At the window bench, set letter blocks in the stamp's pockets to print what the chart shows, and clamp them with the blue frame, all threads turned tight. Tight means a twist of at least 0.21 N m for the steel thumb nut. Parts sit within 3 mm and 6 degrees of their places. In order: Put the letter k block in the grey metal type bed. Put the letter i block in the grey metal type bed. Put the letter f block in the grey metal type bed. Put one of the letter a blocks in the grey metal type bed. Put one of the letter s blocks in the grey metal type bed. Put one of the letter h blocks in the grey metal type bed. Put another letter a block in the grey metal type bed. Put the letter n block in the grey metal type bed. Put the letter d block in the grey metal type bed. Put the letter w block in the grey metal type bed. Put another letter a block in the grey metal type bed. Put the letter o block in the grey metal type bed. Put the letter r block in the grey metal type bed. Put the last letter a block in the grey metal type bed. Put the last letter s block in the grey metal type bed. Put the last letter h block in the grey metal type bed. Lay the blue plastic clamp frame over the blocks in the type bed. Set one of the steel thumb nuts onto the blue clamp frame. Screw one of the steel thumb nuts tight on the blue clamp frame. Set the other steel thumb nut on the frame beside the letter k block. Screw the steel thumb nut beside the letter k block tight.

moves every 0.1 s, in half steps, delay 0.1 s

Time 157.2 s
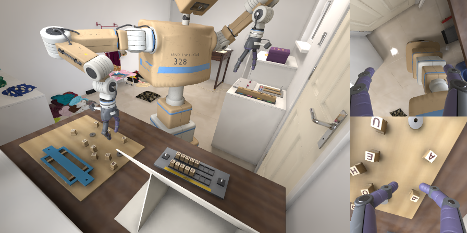C532 R436620400501600500522500598039t500472646i500528647e392531421 L596549461500600500416500446126t500575646i500426647e618472512

R396496585499490503500
R412498584499492503500
R431500576500494500500
R455504558500494500500
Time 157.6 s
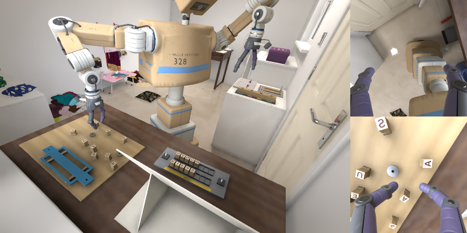C532 R413620419500600500514500599039t500472646i500528647e383524457 L596549461500600500416500446126t500575646i500426647e618472512

R472504541e504500555
R489502520
hold
R499498503
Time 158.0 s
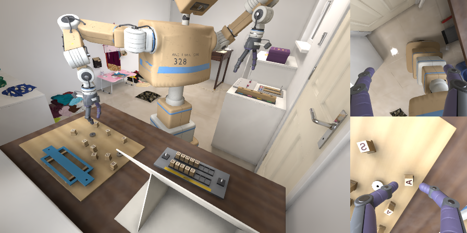C532 R408621426500600500512500599039t500472646i500528647e384523464 L596549461500600500416500446126t500575646i500426647e618472512

hold
hold
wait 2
R503496501
hold
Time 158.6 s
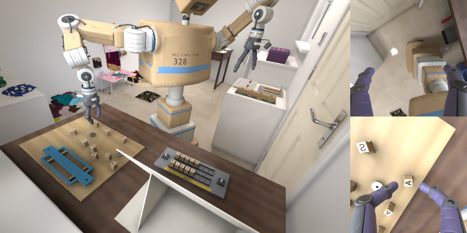C532 R408622426500600500512500599039t500472646i500528647e384523464 L596549461500600500416500446126t500575646i500426647e618472512

hold
R502498503
hold
hold
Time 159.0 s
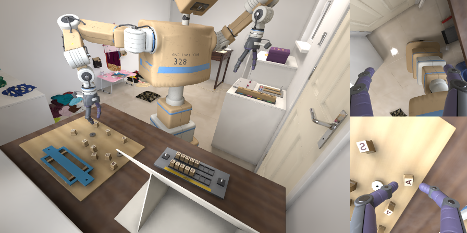C532 R408621426500600500512500599039t500472646i500528647e384523464 L596549461500600500416500446126t500575646i500426647e618472512

R499506503t500506500i500495500
R499516503
R501524502t500506500i500495500
R501524502t500506500i500495500
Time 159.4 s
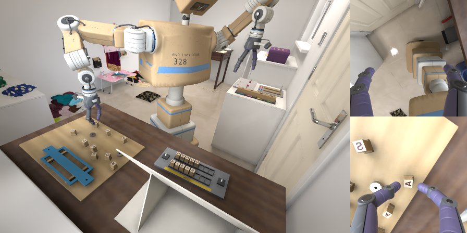C532 R408625426500600500512500599028t500478646i500523647e384525463 L596549461500600500416500446126t500575646i500426647e618472512

R499518503t500506500i500495500
R499508503t500506500i500495500
Rt500506500i500495500
R501498502t500506500i500495500
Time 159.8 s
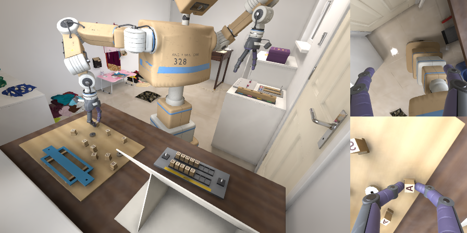C532 R408628426500600500512500599016t500485647i500518647e384527462 L596549461500600500416500446126t500575646i500426647e618472512

Rt500506498i500492498
R501496502t500516491i500475488
R501486502t500526484i500461476
R500472500t500529482i500457471
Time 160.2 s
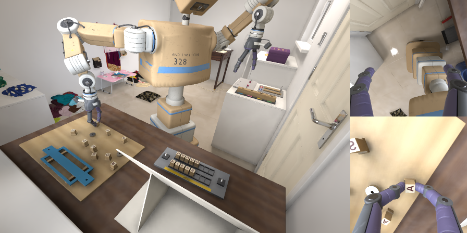C532 R408627426500600500512500599011t500488645i500516646e384526462 L596549461500600500416500446126t500575646i500426647e618472512

R504456492
R510448479500502500500e501480480
R522460451500504500500e499494445
R533478424500506500500e503496401
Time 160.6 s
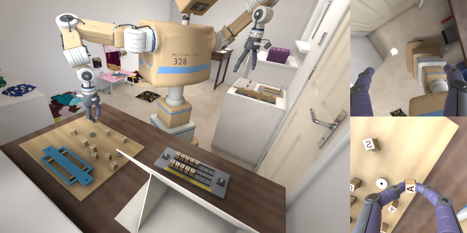C532 R410618421500600500513500599011t500489645i500516646e383523458 L596549461500600500416500446126t500575646i500426647e618472512

R552492402500508500500e513498366
R569496392500508500500e526514354
R588498394500508500500e539530358
R595496404500510500500
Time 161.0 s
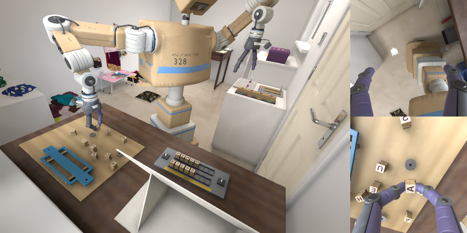C532 R423618399500600501519499598011t500489645i500516646e388525430 L596549460500600500416500446126t500575646i500426647e618472512

R606496414498510501500
R614496422498510501500
R622496431497508499500e590520388
R624496440499508498500e601510400
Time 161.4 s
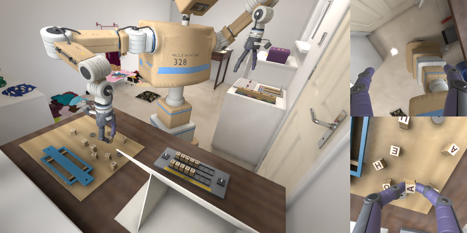C532 R443618384500600501525499597011t500489645i500516646e398530411 L596549461500600500416500446126t500575646i500426647e618472512

R629496448497508499500e612500409
R630498460498510501500e619486422
R633496468500510500500e630472431
R635494471498508501500e637468448
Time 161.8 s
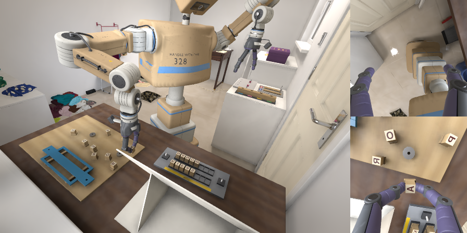C532 R473618372500600501532499595011t500489645i500516646e427528388 L596549461500600500416500446126t500575646i500426647e618472512

R637494477497508499500e637478463
R636496483499508498500e636492475
R637498489499510498500e641494486
R638498493497510499500e643496504
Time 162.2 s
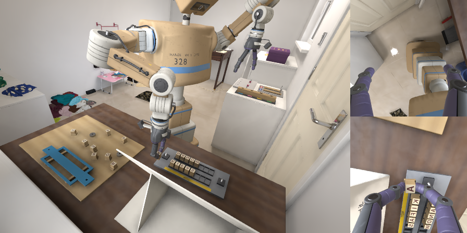C532 R501618367500600501538499592011t500489645i500516646e456525382 L596549461500600500416500446126t500575646i500426647e618472512

R638496496497508499500
R635496500499508498500
R623498503499508498500
R603502505499506498500
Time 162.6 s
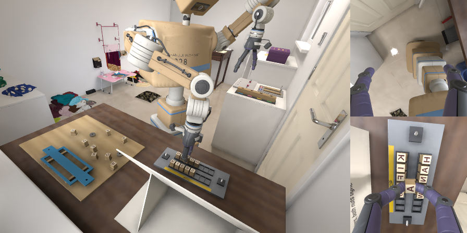C532 R526618366499600501544499590011t500489645i500516646e478526386 L596549461500600500416500446126t500575646i500426647e618472512

R573504504497504499500
R546504503
R518504502499502498500
R504500502
